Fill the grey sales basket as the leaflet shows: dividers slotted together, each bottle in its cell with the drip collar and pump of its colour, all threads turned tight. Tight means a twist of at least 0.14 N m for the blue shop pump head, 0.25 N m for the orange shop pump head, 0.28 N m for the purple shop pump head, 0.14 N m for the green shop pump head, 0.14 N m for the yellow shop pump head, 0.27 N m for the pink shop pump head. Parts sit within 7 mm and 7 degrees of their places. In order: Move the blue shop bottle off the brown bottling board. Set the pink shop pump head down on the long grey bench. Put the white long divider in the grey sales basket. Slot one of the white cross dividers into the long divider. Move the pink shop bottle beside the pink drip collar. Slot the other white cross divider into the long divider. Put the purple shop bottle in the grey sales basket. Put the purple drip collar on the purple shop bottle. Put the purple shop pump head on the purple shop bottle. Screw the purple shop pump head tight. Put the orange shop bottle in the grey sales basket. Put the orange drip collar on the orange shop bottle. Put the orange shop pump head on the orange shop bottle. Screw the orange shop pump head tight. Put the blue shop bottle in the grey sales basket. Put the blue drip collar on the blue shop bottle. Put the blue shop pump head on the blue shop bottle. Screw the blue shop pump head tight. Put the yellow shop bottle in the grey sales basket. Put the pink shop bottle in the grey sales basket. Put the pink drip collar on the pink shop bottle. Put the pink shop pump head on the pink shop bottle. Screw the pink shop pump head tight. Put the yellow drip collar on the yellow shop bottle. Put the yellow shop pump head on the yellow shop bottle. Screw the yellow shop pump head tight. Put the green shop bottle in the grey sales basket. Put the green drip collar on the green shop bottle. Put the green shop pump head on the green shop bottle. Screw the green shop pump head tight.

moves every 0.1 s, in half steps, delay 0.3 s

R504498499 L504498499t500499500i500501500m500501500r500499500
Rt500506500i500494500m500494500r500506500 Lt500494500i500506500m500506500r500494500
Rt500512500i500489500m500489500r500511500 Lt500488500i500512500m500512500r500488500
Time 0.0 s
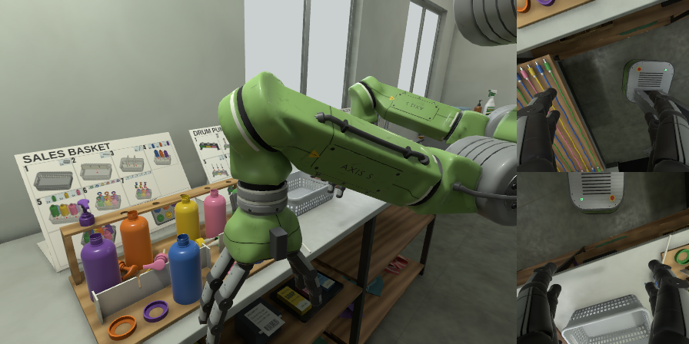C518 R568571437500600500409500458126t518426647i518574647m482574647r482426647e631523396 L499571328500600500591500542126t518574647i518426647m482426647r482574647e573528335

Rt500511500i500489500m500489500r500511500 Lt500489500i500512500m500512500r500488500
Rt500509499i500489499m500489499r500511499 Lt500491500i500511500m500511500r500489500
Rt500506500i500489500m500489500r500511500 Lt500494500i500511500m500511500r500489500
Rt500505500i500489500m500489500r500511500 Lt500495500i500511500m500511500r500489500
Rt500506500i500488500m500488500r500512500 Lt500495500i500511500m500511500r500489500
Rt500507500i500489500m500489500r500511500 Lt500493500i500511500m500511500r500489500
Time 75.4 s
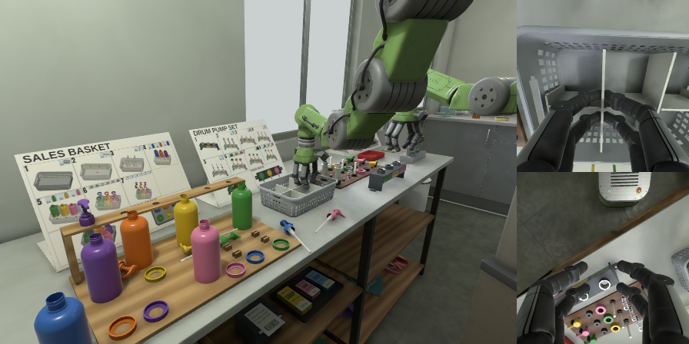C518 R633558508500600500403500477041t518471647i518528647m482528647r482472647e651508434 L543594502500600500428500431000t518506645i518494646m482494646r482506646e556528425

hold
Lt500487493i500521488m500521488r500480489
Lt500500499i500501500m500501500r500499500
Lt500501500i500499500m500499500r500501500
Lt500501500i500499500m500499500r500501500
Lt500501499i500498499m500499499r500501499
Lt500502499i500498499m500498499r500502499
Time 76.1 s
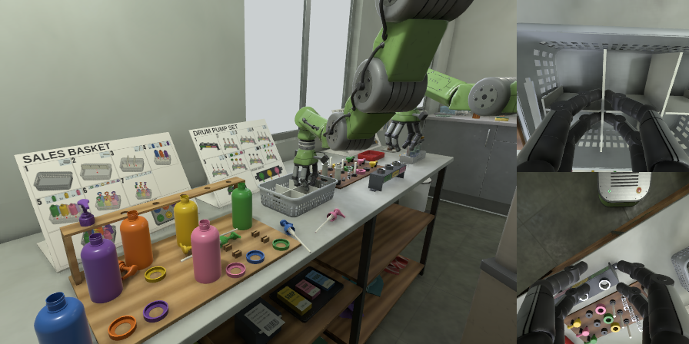C518 R633558508500600500403500477041t518471647i518528647m482528647r482472647e651508434 L543595502500600500428500431001t518508646i518492647m482491647r482508647e556529425

Lt500508500i500492500m500492500r500508500
Lr500508500
Lt500505501r500506501
hold
L499484498
L499460498
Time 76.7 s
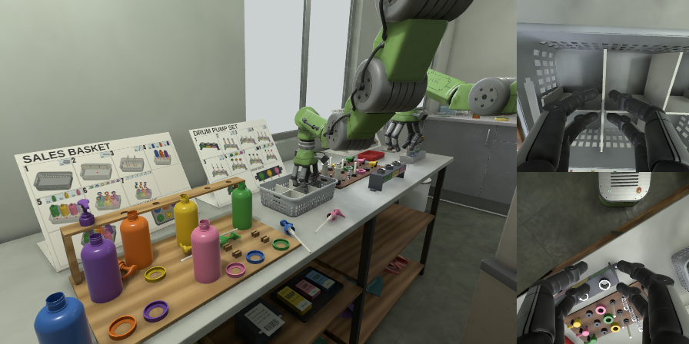C518 R633558508500600500403500477041t518471647i518528647m482528647r482472647e651508434 L543595502500600500428500431016t518516646i518484646m482484646r482516646e556529425

L486448479
L461448450
L445454431
L440462424
L446472432
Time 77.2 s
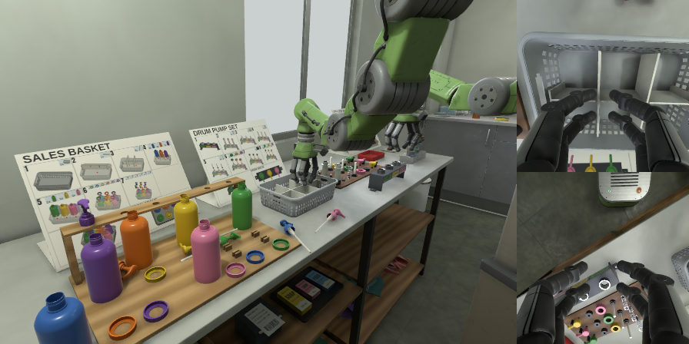C518 R633558508500600500403500477041t518471647i518528647m482528647r482472647e651508434 L539585497500600501428501431017t518516646i518483646m482483647r482516647e555529421

L461480450
L477488472
hold
hold
L501498497
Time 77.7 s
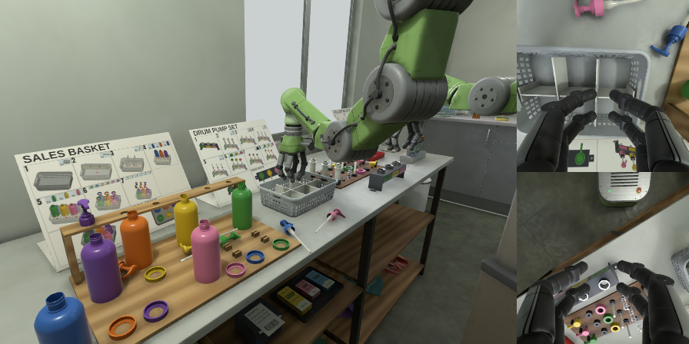C518 R633558508500600500403500477041t518471647i518528647m482528647r482472647e651508434 L527578483500600501428501431017t518516646i518483646m482483647r482516647e552532411

hold
B502504500
B505515500
B510529500
B513538500
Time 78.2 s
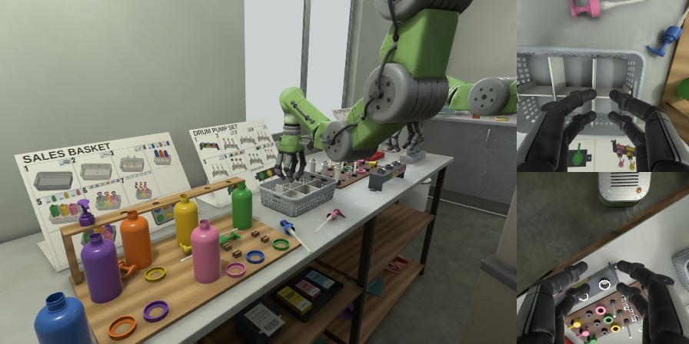C518 R633558508500600500403500477041t518471647i518528647m482528647r482472647e651508434 L527578482500600500428500431017t518516646i518483646m482483647r482516647e552531410

B513538501
B510531501
B506517500
hold
hold
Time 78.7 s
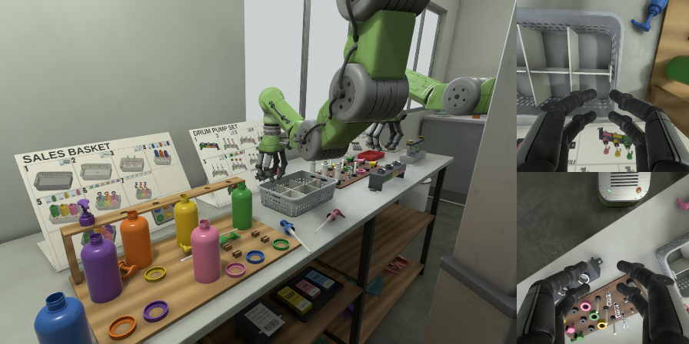C518 R612558510501600500403501477041t518471647i518528647m482528647r482472647e632508436 L505579484501600500428501430017t518516646i518483646m482483647r482516647e533531412

hold
hold
hold
hold
hold
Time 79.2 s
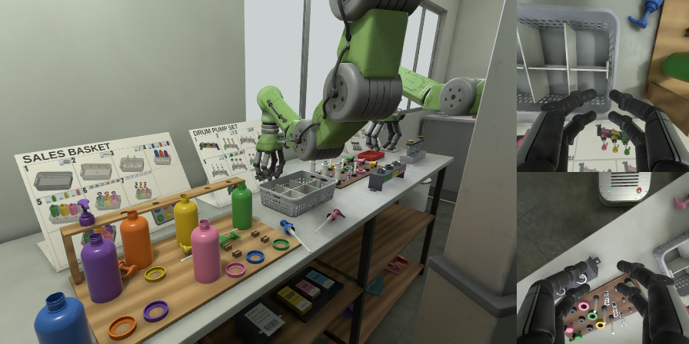C518 R615558510499600500403499477041t518471647i518528647m482528647r482472647e632508436 L509577484499600500428500431017t518516646i518483646m482483647r482516647e532531412

hold
hold
L502472506501502502500t500502500i500499500m500499500r500502500
L493448515500506500500t500508500i500493500m500493500r500507500
L481426524500508500500t500513500i500487500m500488500r500513500
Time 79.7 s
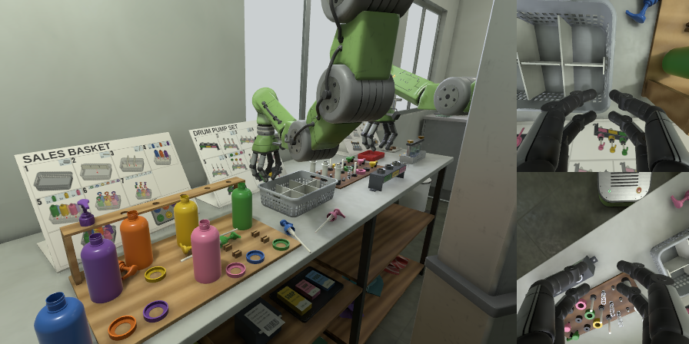C518 R612558510500600500403500477041t518471647i518528647m482528647r482472647e631508436 L506578484500600500428500430017t518516646i518483646m482483647r482516647e532531412

L472410529500510500500t500516500i500483500m500483500r500517500
L463402528500512500500t500516500i500483500m500483500r500517500
L455402523500512500500
L442410510500512500500
L427422499498514501500
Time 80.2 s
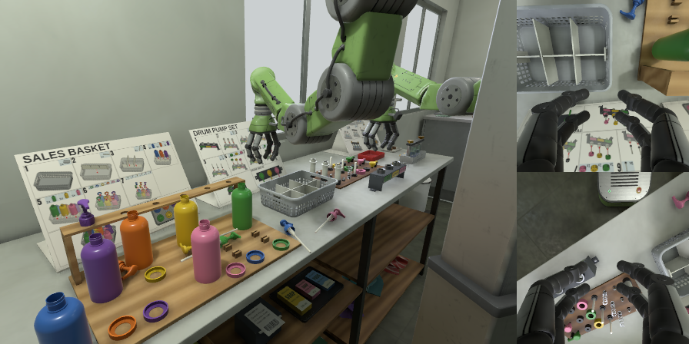C518 R613558510500600500403500477041t518471647i518528647m482528647r482472647e631508436 L500558491500600501423500437050t518533646i518467647m482467647r482533647e527519422

R501498497 L414442485498514501500
L403458473500514500500
L400478464500514500500
L400490458501512502500
L399496451501510502500
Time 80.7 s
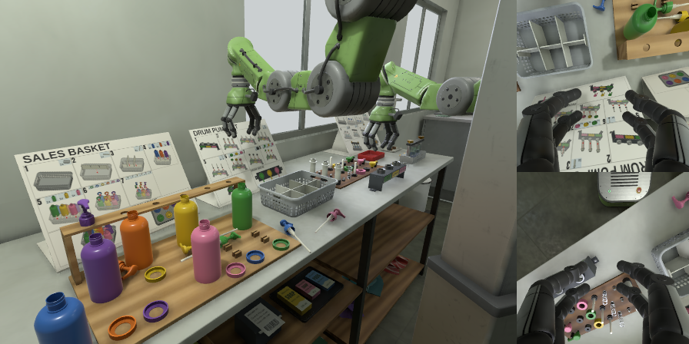C518 R613558510500600500403500477041t518471647i518528647m482528647r482472647e631508436 L482540491500600500416500446062t518539646i518461646m482461647r482539647e518505427

L404496447501510502500
L409496442501512502500
L413498436501512502500
L417498430501512502500
L421498424501510502500
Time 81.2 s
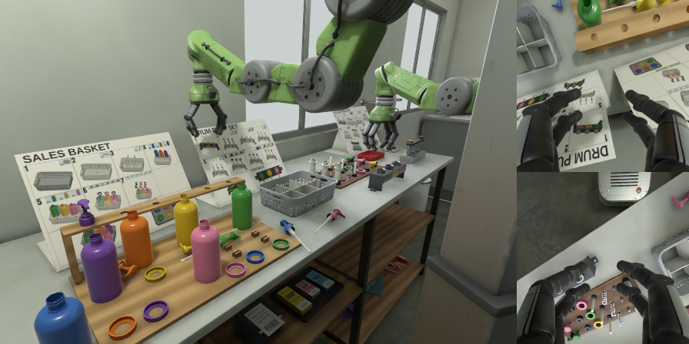C518 R613558510500600500403500477041t518471647i518528647m482528647r482472647e631508436 L451538477501600500410501457062t518539646i518461646m482461647r482539647e502498423

L426498418501510502500
L431496415499510503500
L438496412499510503500
L443496408499512503500
L450496403500512500500
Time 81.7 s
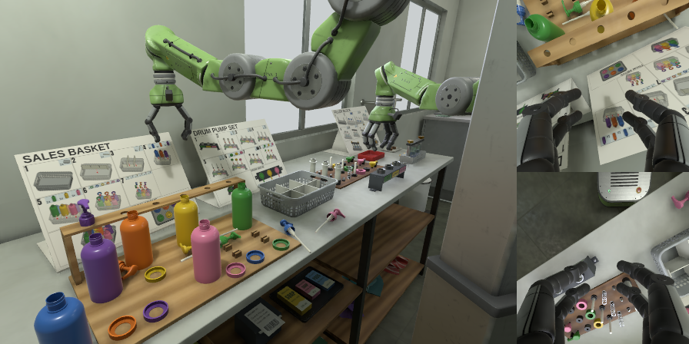C518 R613558510500600500403500477041t518471647i518528647m482528647r482472647e631508436 L429538456500600500406501467062t518539646i518461646m482461647r482539647e491496414

L455498399500512500500
L464498394499510503500
L474498393499510503500
L482496392500512500500
L488498390500512500500
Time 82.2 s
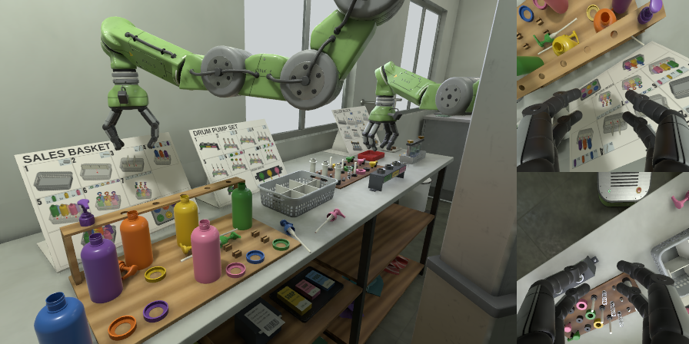C518 R613558510500600500403500477041t518471647i518528647m482528647r482472647e631508436 L415538429500600500403500478062t518539646i518461646m482461647r482539647e485494402

L492500390498510501500
L496504391498510501500
L504520394498512501500
L513538400498512501500
L522556413498512501500
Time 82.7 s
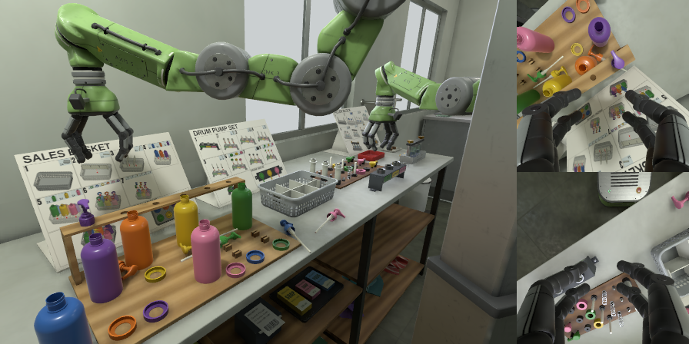C518 R613558510500600500403500477041t518471647i518528647m482528647r482472647e631508436 L411538399500600501401500488062t518539646i518461646m482461647r482539647e485495388

L529570428500512500500
L533576437500510500500
L533576445498508501500
L525562463498506501500
L514542480500504500500
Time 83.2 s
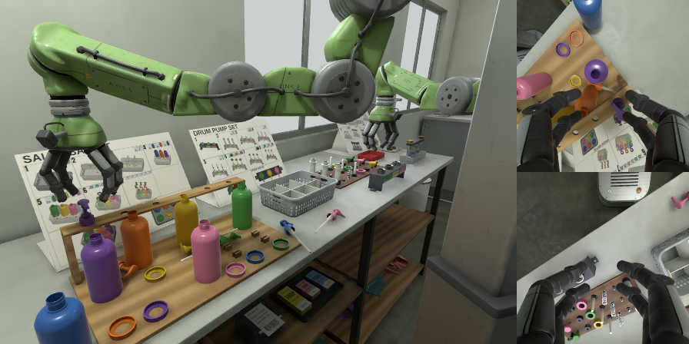C518 R613558510500600500403500477041t518471647i518528647m482528647r482472647e631508436 L416555377499600501400499500062t518539646i518461646m482461647r482539647e492506378

L505520492
hold
hold
hold
hold
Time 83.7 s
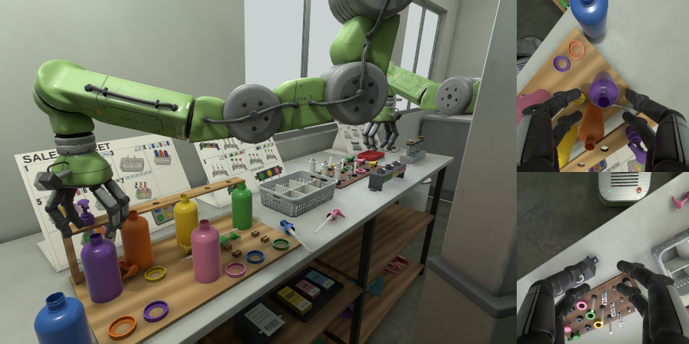C518 R613558510500600500403500477041t518471647i518528647m482528647r482472647e631508436 L419565372500600500400500503062t518539646i518461646m482461647r482539647e496512376

hold
L504498499
hold
L504498499
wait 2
L500516500
L497534503499500498500
L499548504
L501554502
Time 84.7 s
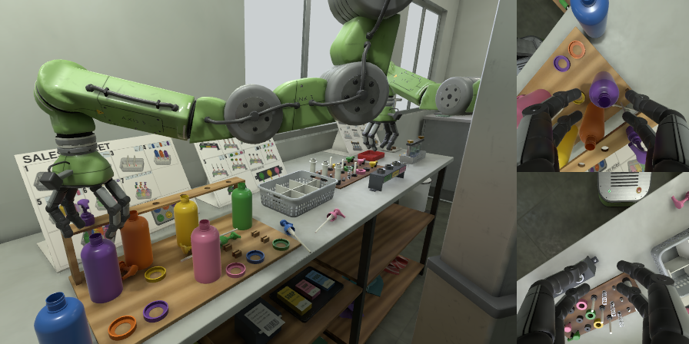C518 R613558510500600500403500477041t518471647i518528647m482528647r482472647e631508436 L419565372499600500400499503062t518539646i518461646m482461647r482539647e496512376

L504544499
L504528499
L504512499
L504502499
hold
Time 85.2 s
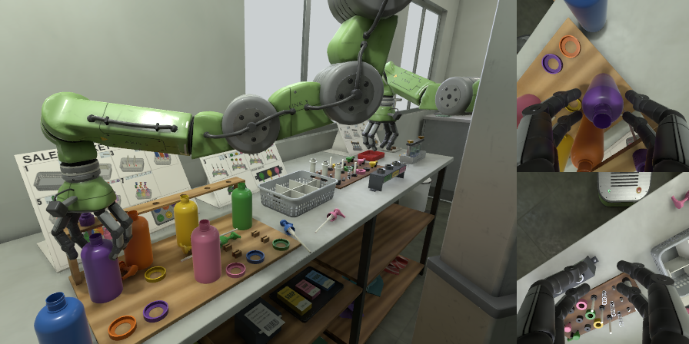C518 R613558510500600500403500477041t518471647i518528647m482528647r482472647e631508436 L419579372501600500400501503062t518539646i518461646m482461647r482539647e496517376

hold
Lt500497500i500503500m500503500r500497500
Lt500492500i500508500m500508500r500492500
Lt500488500i500512500m500512500r500488500
Lt500495500i500504500m500504500r500496500
Lt500496500i500507499m500507499r500493499
Lt500491498i500515496m500515496r500485496
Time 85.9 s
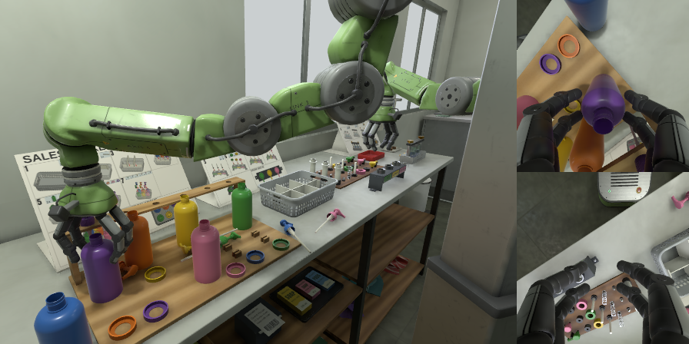C518 R613558510500600500403500477041t518471647i518528647m482528647r482472647e631508436 L419579372500600500400500503057t518536646i518464646m482463647r482536647e496517376

Lt500484496i500524493m500524493r500476493
Lt500484495
L502494499500502500500
L502474499500504500500
L501448504500508500500
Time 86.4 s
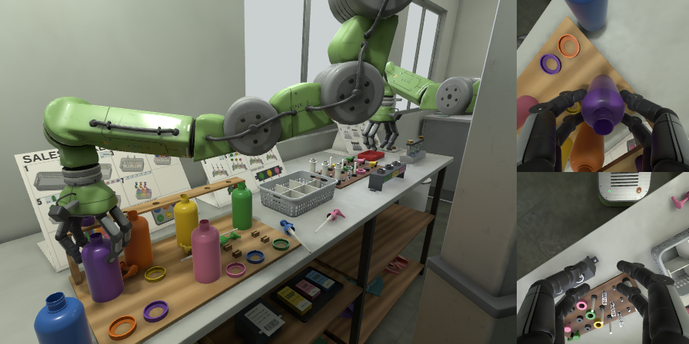C518 R613558510500600500403500477041t518471647i518528647m482528647r482472647e631508436 L419579372500600500400500503043t518530646i518471646m482470646r482530646e496517376

L501420508500516500500
L502400512500524500500
L501390515500528500500
L501390521500530500500
L504396535500530500500
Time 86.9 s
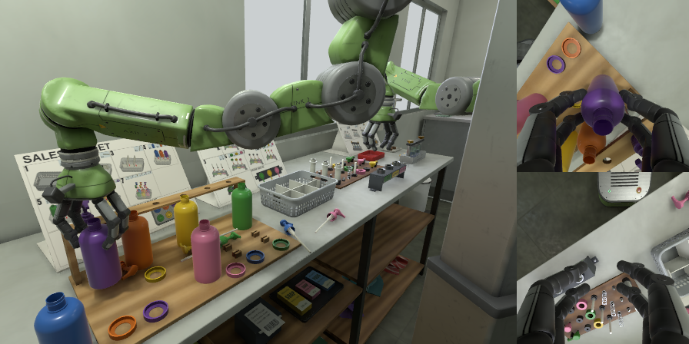C518 R613558510500600500403500477041t518471647i518528647m482528647r482472647e631508436 L419566374500600500401500512043t519530646i518470646m482470646r482529646e496510377

L508406552499532498500
L513424572499536498500
L518446591501538497500
L522470603501536497500
L523486604500532500500
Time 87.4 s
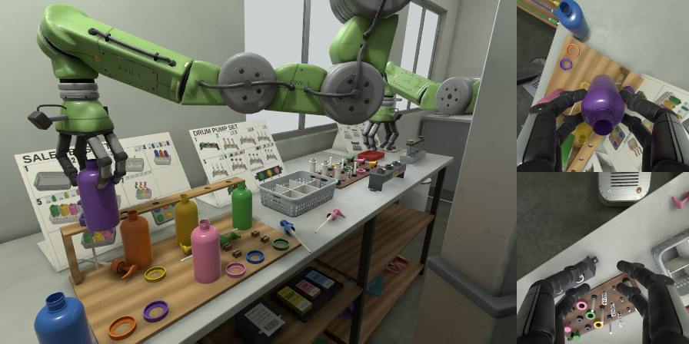C518 R613558510500600500403500477041t518471647i518528647m482528647r482472647e631508436 L420539384499600499409500541043t519529646i518470646m482470646r482529646e495495382

L524496606500530500500
L526498606502528499500
L527498605502530499500
L531498604502530499500
L537498602502530499500
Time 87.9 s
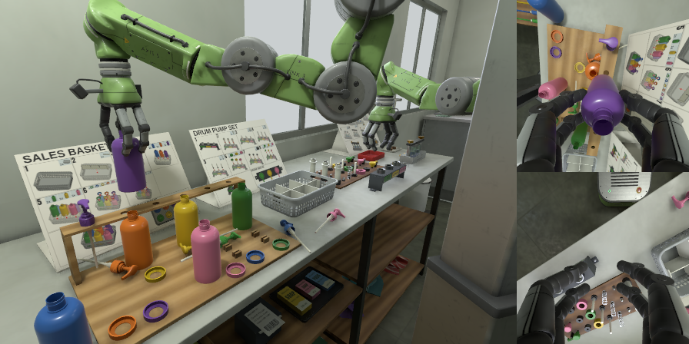C518 R613558510500600500403500477041t518471647i518528647m482528647r482472647e631508436 L425534413500600499426501567043t519529646i518470646m482470646r482529646e497492394

L542498599503530501500
L548498597503528501500
L554496595502528499500
L561498591500528500500
L564498588500528500500
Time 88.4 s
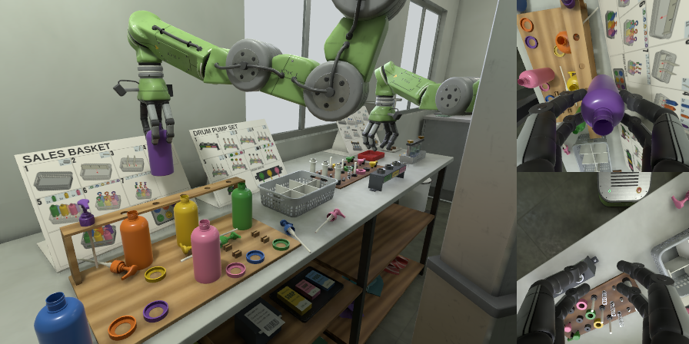C518 R613558510500600500403500477041t518471647i518528647m482528647r482472647e631508436 L435534442500600499448501586043t519529646i518470646m482470646r482529646e500492406

L567496586502530499500
L572496582502530499500
L575498579502528499500
L579498576502528499500
L584498574502530499500
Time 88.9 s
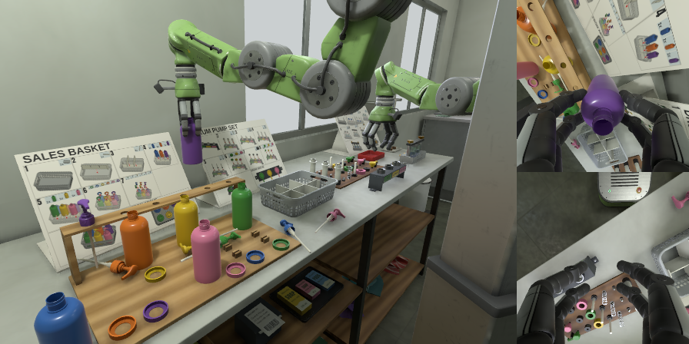C518 R613558510500600500403500477041t518471647i518528647m482528647r482472647e631508436 L451534467500600499474501597043t519529646i518470646m482470646r482529646e506491417

L587498569502530499500
L589498563502528499500e532494531
L594498560502528499500e534494530
L596498554502530499500e537496527
L597498550502530499500
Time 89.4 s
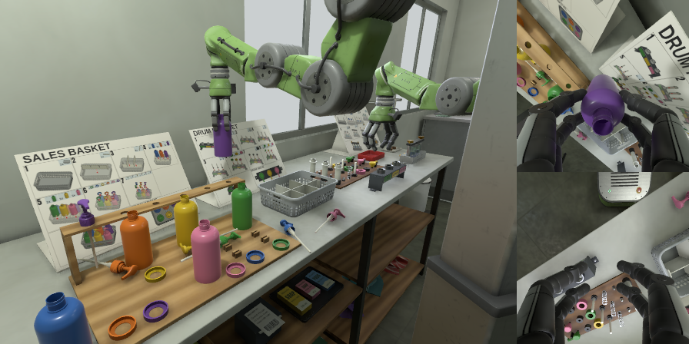C518 R613558510500600500403500477041t518471647i518528647m482528647r482472647e631508436 L474534488500600499502501600043t519529646i518470646m482470646r482529646e515490426

L600496547500528500500
L601498544500528500500
L600502542502530499500
L600510540502532499500
L598524535502532499500
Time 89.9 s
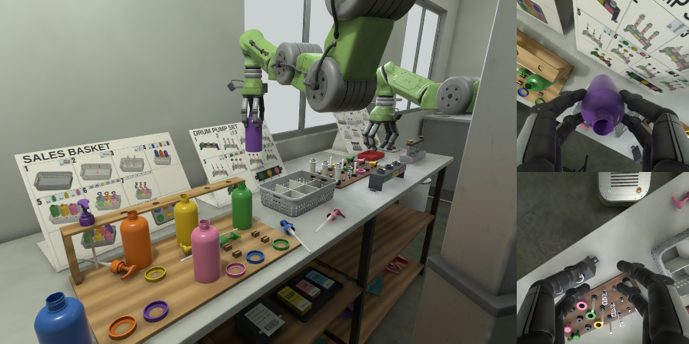C518 R613558510500600500403500477041t518471647i518528647m482528647r482472647e631508436 L500534503500600499529501596043t519529646i518470646m482470646r482529646e526489433

L595540527501530497500
L588558519501528497500
L579568514502528499500
L573574508502526499500
L563572505502524499500
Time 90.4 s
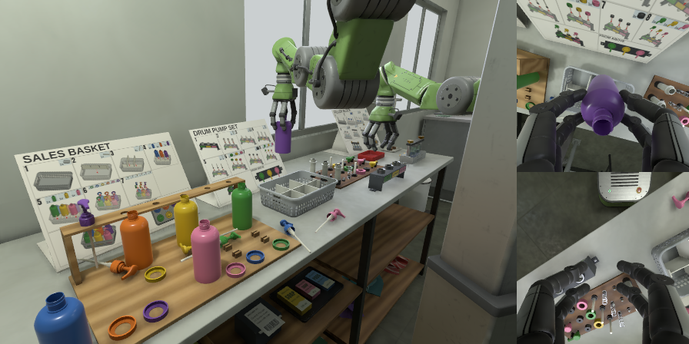C518 R613558510500600500403500477041t518471647i518528647m482528647r482472647e631508436 L527541513500600499556501583043t519529646i518470646m482470646r482529646e537493438

L543560501502518499500
L522542501502510499500
L506520498
hold
L499498496
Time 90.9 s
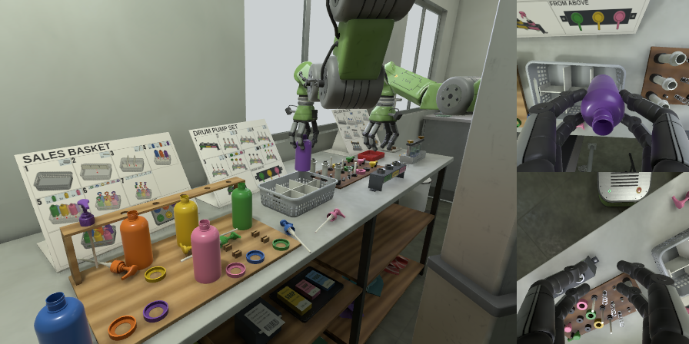C518 R613558510500600500403500477041t518471647i518528647m482528647r482472647e631508436 L544560516500600499572501569043t519529646i518470646m482470646r482529646e544501439

hold
hold
hold
hold
L497500497
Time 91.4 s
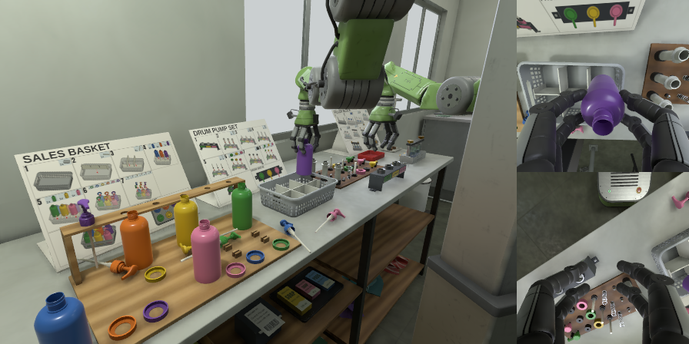C518 R613558510500600500403500477041t518471647i518528647m482528647r482472647e631508436 L544561516500600500573500569043t519529646i518470646m482470646r482529646e544502439

hold
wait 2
L499520498
L499544498
L499560498
L499564498
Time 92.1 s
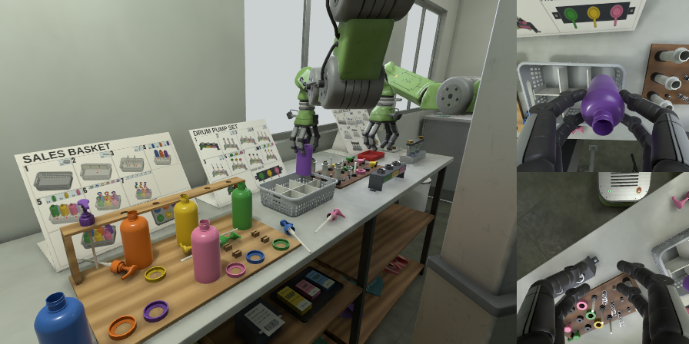C518 R613558510500600500403500477041t518471647i518528647m482528647r482472647e631508436 L544563516500600500573500569043t519529646i518470646m482470646r482529646e544503439

L499554498
L499538498
L501526496i501521494m501521494r501478493
L501520496
hold
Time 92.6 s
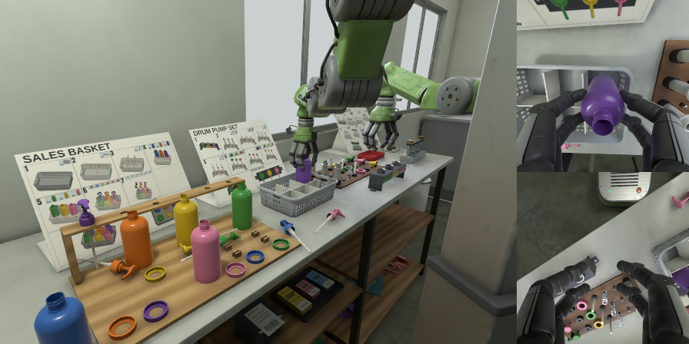C518 R613558510500600500403500477041t518471647i518528647m482528647r482472647e631508436 L544579516500600499573501569043t519529646i518470646m482470646r482529646e544508440

L499500498502500499500
hold
Li501521494m501521494r501478494
Lt500489497i501516496m501516496r501484496
Lt500496499i500506499m500506499r500494499
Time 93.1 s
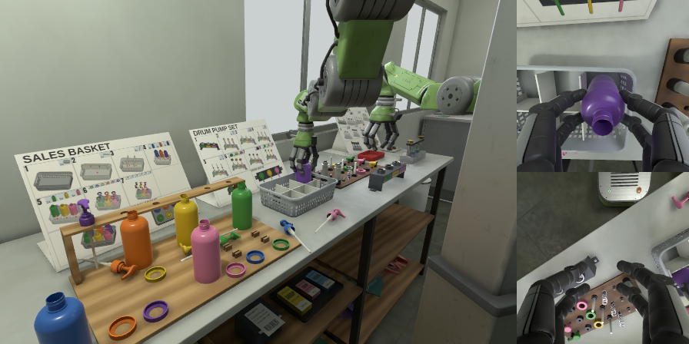C518 R613558510500600500403500477041t518471647i518528647m482528647r482472647e631508436 L544581516500600500572500569043t519529646i518470646m482470646r482529646e544509439

Lt500501500i500499500m500499500r500501500
Lt500501500i500499500m500499500r500501500
Lt500502500i500498500m500498500r500501500
Lt500502500i500498500m500498500r500502500
Lt500506500i500495500m500494500r500506500
Lt500507500i500492500m500493500r500509500
Li500494500r500506500
Lm500497500
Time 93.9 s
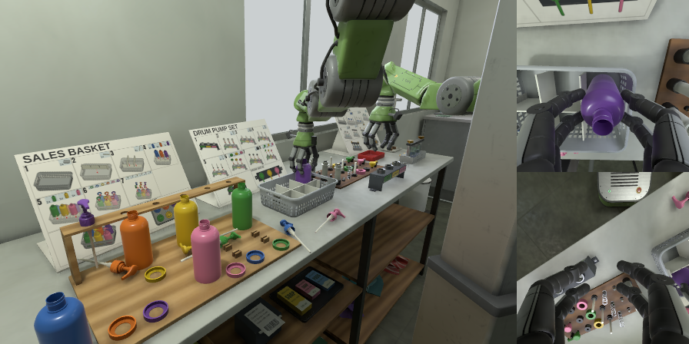C518 R613558510500600500403500477041t518471647i518528647m482528647r482472647e631508436 L544581516500600500572500569051t519534646i518467646m482466646r482533646e544509439

L501496497
L501476497
L499450498
L494430500
L484424504500498500500
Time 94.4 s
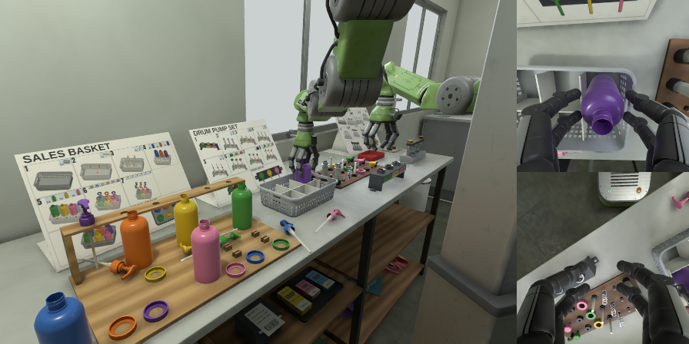C518 R613558510500600500403500477041t518471647i518528647m482528647r482472647e631508436 L544579516500600500572500569062t519539646i518461646m482461646r482539646e544509439

L455438516498492501500
L425460521498486501500
L408482497500482500500
L403494467500482500500
L401498451500484500500
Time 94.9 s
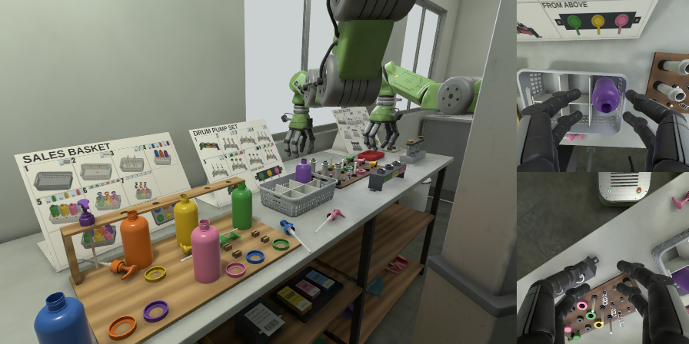C518 R613558510500600500403500477041t518471647i518528647m482528647r482472647e631508436 L534563520500600500568500573062t519539646i518461646m482461646r482539646e539501442

L402498446500484500500
L404498447500484500500
L406498451498484501500
L406500451499484503500
L406500451499484503500
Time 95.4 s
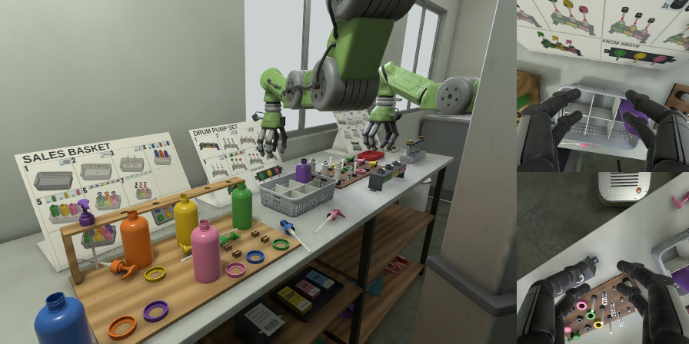C518 R613558510500600500403500477041t518471647i518528647m482528647r482472647e631508436 L507563509501600501556499583062t519539646i518461646m482461646r482539646e528504434

L405498449498484501500
L407498444500482500500
L412498438500482500500
L416498433498482501500
L421498429499484503500
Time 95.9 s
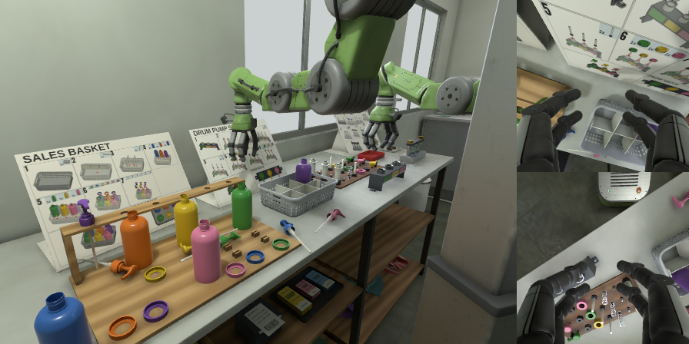C518 R613558510500600500403500477041t518471647i518528647m482528647r482472647e631508436 L481563495501600500542499591062t519539646i518461646m482461646r482539646e518505427

L425498423501484502500
L432498418500484500500
L437498414498484501500
L442498410498484501500
L445500407498484501500
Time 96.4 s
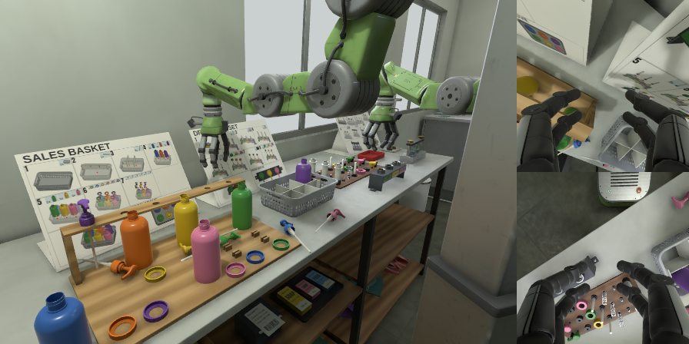C518 R613558510500600500403500477041t518471647i518528647m482528647r482472647e631508436 L459563475501600501527499596062t519539646i518461646m482461646r482539646e510507417

L448500404498484501500
L452498403498484501500
L458498402500484500500
L464498400500482500500
L471498398498482501500
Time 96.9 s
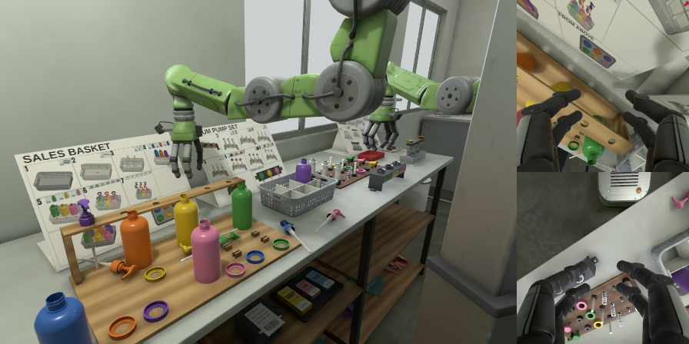C518 R613558510500600500403500477041t518471647i518528647m482528647r482472647e631508436 L443563450500600500512500599062t519539646i518461646m482461646r482539646e506508405

L478498393498484501500
L486498392498484501500
L493498392498484501500
L499498392498484501500
L505498392498484501500
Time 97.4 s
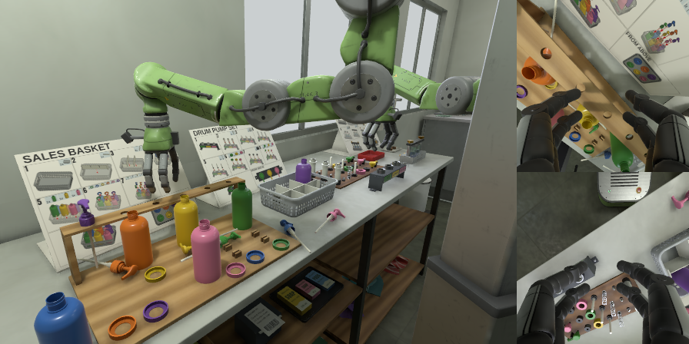C518 R613558510500600500403500477041t518471647i518528647m482528647r482472647e631508436 L435563421500600501495499600062t519539646i518461646m482461646r482539646e507510393

L510500392498484501500
L511502394500482500500
L516514396499482498500
L521526399497482499500
L524546408497482499500
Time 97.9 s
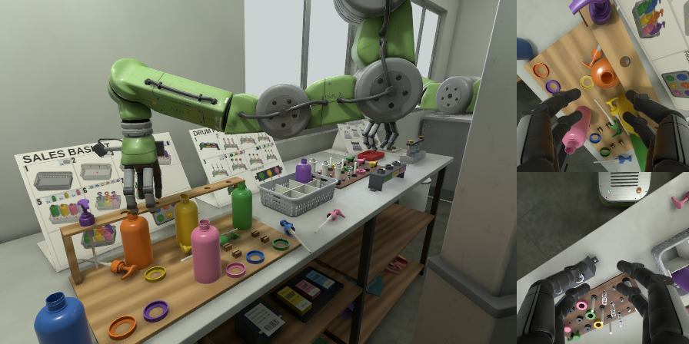C518 R613558510500600500403500477041t518471647i518528647m482528647r482472647e631508436 L436563392500600501479499598062t519539646i518461646m482461646r482539646e512512382

L528562420498482501500
L533574433498482501500
L535582445498484501500
L534584452498486501500
L531578457500486500500
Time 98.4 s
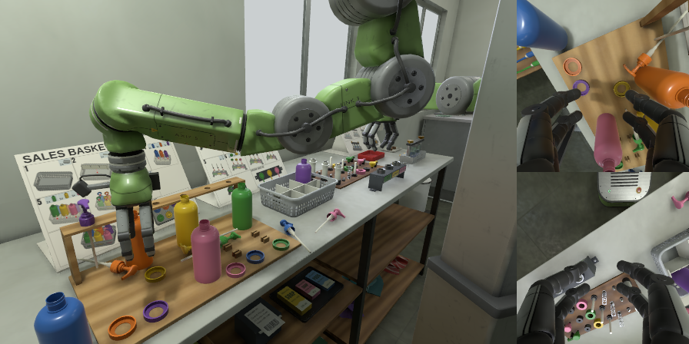C518 R613558510500600500403500477041t518471647i518528647m482528647r482472647e631508436 L442577368500600501463500593062t519539646i518461646m482461646r482539646e519519376

L523562470500490500500
L514542484499494503500
L506520494
Le497480499
hold
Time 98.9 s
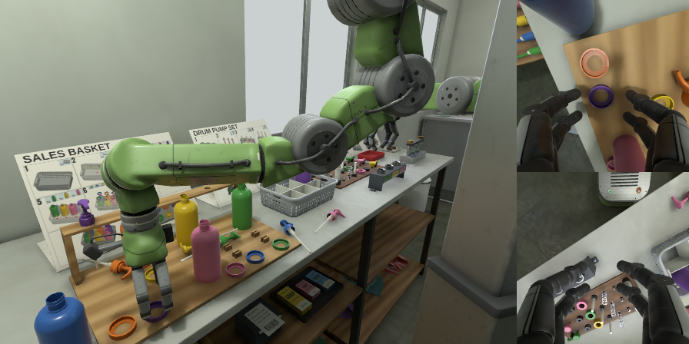C518 R613558510500600500403500477041t518471647i518528647m482528647r482472647e631508436 L449596359500600500453500588062t519539646i518461646m482461646r482539646e524526375

hold
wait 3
L504498499
hold
hold
hold
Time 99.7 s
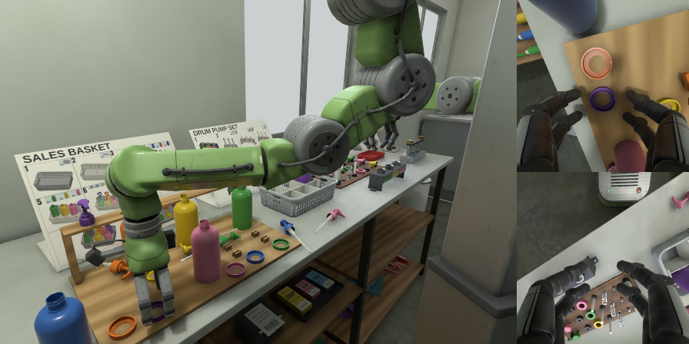C518 R613558510500600500403500477041t518471647i518528647m482528647r482472647e631508436 L449597359500600500453500588062t519539646i518461646m482461646r482539646e524525375

L502500499t500495500i500505500m500506500r500494500
L502502499t500489500i500511500m500510500r500490500
L502502499t500496500i500507500m500507500r500493500
L502502499i500501500m500501500r500499500
L502506499t500497500i500503500m500503500r500497500
L502510499t500494500i500507499m500507499r500493499
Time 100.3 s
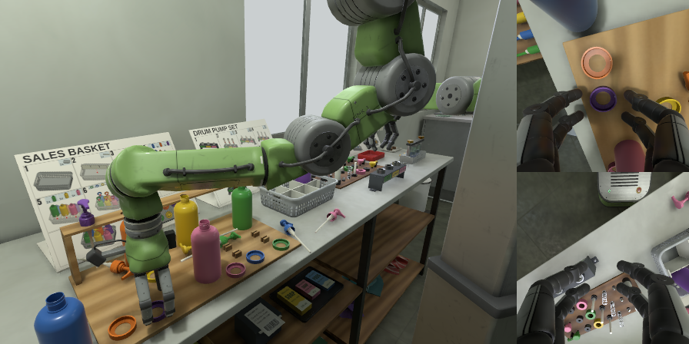C518 R613558510500600500403500477041t518471647i518528647m482528647r482472647e631508436 L449597359500600500453500588049t519532646i518467646m482467646r482533647e524526375

L502516499t500488498i500517497m500516497r500483497
L502520499t500499500i500501500m500501500r500499500
L502512499500500500500i500497501m500497501
Li500493502m500493502r500508502
Li500495501
